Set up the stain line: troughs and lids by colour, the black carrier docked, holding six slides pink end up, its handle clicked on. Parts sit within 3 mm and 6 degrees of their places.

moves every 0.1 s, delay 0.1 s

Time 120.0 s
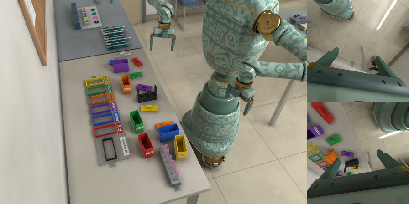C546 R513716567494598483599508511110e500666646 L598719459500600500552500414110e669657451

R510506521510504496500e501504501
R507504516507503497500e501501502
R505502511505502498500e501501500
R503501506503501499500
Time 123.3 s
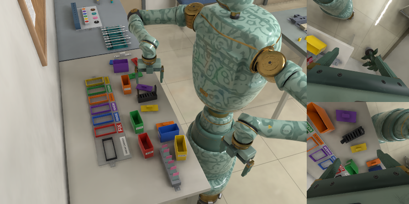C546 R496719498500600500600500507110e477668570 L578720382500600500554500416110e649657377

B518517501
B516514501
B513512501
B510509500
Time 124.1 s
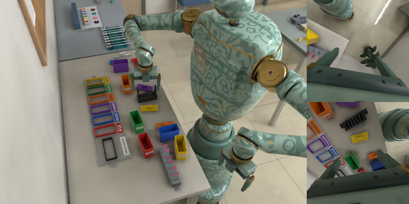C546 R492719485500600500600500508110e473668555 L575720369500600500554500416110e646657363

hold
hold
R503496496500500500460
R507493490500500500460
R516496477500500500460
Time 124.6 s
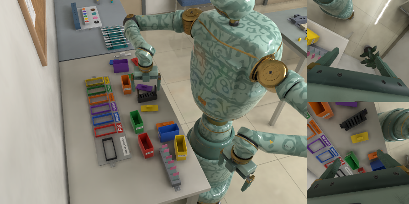C546 R493719485500600500600500508106e473668554 L575719369500600500554500416110e646657363

R523503465500500500490
R529509455
R532513451
R533515451e508514438
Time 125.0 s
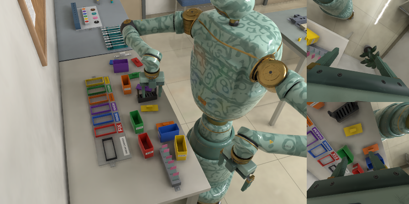C546 R501720472500600500600500508065e470668537 L575719369500600500554500416110e646657363

R533516451e513515441
R534517451e519516442
R533517450e523515445
R533518451500500499500e527516449
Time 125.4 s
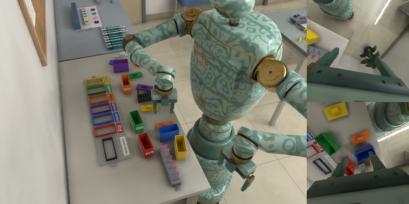C546 R515726451500600501600500507065e476673511 L575719369500600500554500416110e646657363

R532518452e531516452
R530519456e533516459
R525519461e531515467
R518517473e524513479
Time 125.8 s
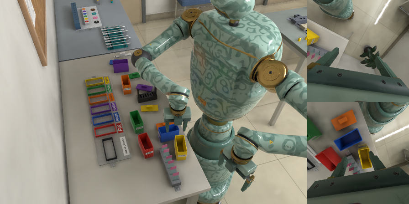C546 R528734431500600502600500507065e488679491 L575719369500600500554500416110e646657363

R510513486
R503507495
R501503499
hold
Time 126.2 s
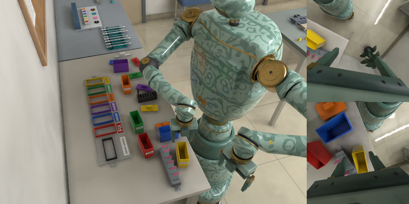C546 R533740424500600501600500507065e496683485 L575719369500600500554500416110e646657363

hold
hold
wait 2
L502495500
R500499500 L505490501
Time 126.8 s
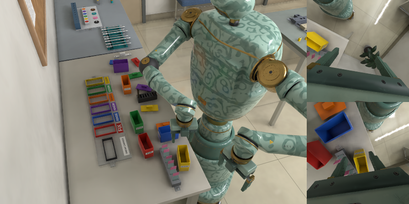C546 R533740423500600500600499507065e496683485 L575719369500600500554500416110e646657363

R500495499 L515489501
R501491497 L526491501
R503489487 L533498502
R504490477 L533506502
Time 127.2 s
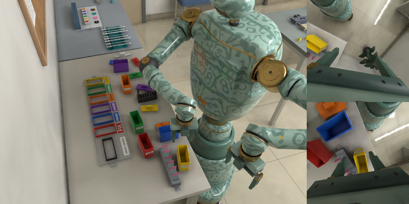C546 R533738422500600501600500508065e496682484 L582716369500600500554500416110e652650366

R504497471 L523510501
R503505471 L511510500
R502510481 L503506500
R500510491499500501500
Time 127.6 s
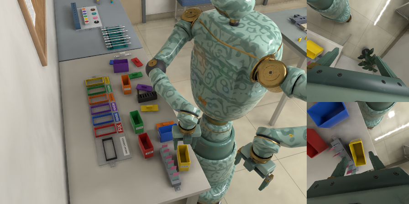C546 R535737411501600501600499507065e503680477 L591719370500600500554500416110e659642372

R500506498
hold
hold
hold
hold
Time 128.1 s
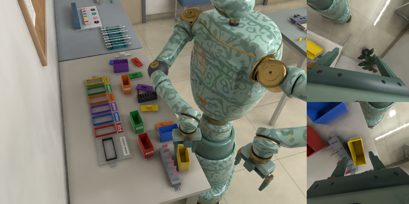C546 R535740409500600500600500507065e506681475 L591720370500600500554500416110e659642372

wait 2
R500504500
R500510500
R500517500
R500521501
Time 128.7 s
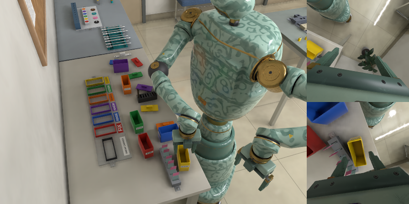C546 R535742409500600500600500507065e506682476 L591720370500600500554500416110e659642372

R500519501
R500513500
R500506500
R501502500500500500476
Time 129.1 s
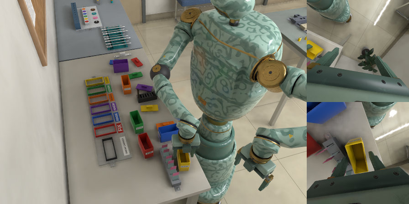C546 R535749409500600500600500507065e509686476 L591720370500600500554500416110e659642372

hold
hold
hold
R500498501
R499491501
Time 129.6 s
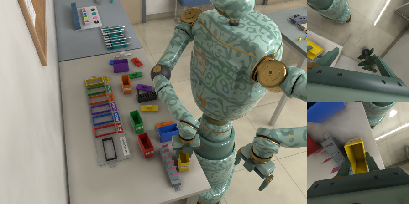C546 R535750409500600500600500508044e509687476 L591720370500600500554500416110e659642372

R499480501
R498466503500501500500
R496454506500502500500
R489447513500504499500
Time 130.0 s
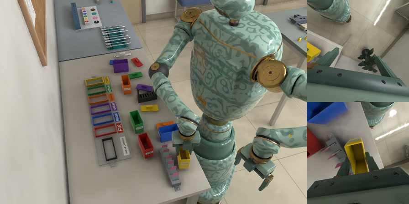C546 R535742410500600500600500507044e506683476 L591720370500600500554500416110e659642372

R481447522500506499500
R471457533501509500500
R464471541501511500500e461480535
R459487546501513500500e462491545
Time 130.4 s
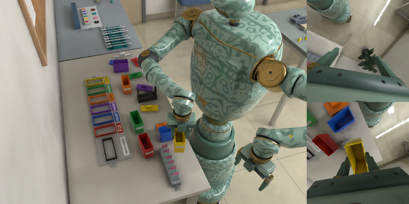C546 R527722418500600499600500498044e493670482 L591720370500600500554500416110e659642372

R458499549501514500500e466498551
R457505550501514500500e471501554
R457508550501513500500e475504557
R457509549501513500500e481505557
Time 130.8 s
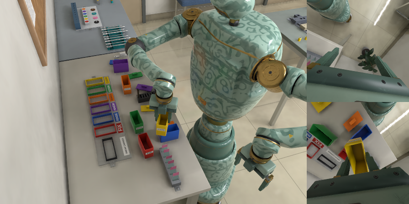C546 R512719435500600499598500482044e478668503 L590719370500600500554500416110e659642372

R457509549501514500500
R457508550501514500500
R457508550501514500500
R457508549500514500500
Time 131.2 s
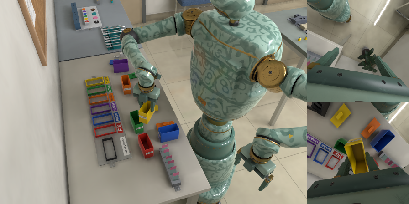C546 R492723458500600500592500461044e471670527 L590720370500600500554500416110e659642372

R457508549500513500500
R457508550501513500500
R457508549501514500500e510502547
R458508549500514500500
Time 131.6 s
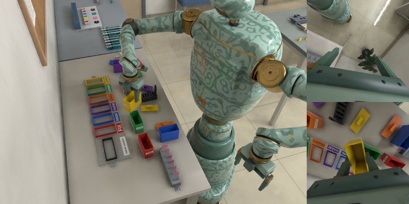C546 R473727478501600500583500444044e472670550 L590720370500600500554500416110e659642372

R458508549500514501500
R457507549500513501500
R457508549501513501500
R458508548501513500500
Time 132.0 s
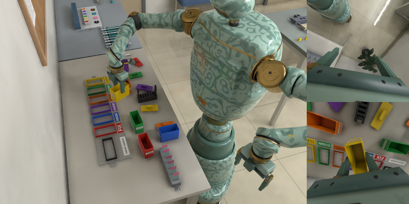C546 R458730496500600500571500430044e477670567 L590719370500600500554500416110e659642372

R458507548500514500500
R458507548500514501500
R458507548500513501500
R458508549500513501500
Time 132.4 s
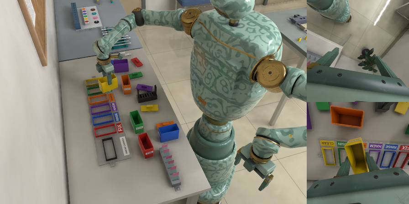C546 R437733519501600500554500416044e481668575 L590719370500600500554500416110e659642372

R459509547500513501500
R462511544501513501500
R466512538501511501500
R476512527501508501500
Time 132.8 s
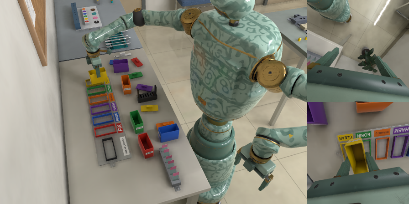C546 R420738538501600500537500407044e481670574 L590719370500600500554500416110e659642372

R486511515500504500500
R494507505500502500500
hold
hold
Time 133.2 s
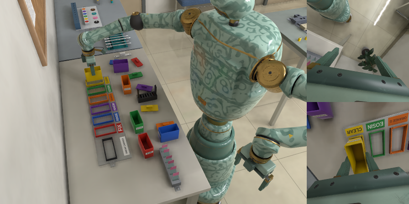C546 R413742547501600500530500405044e479672570 L590719370500600500554500416110e659642372

hold
hold
R500499500
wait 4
R500502499
R500505497
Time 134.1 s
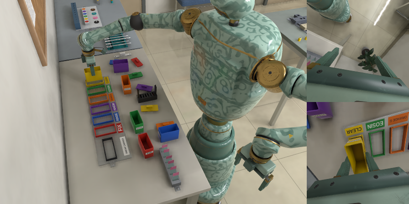C546 R412742546500600500530500404044e479672569 L590720370500600500554500416110e659642372

R500510497
R500513499
R500512500
R500508501
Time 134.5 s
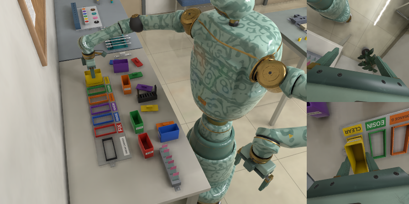C546 R412747546501600500530500404044e479674568 L590720370500600500554500416110e659642372

R500504500
hold
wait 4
R501498500
hold
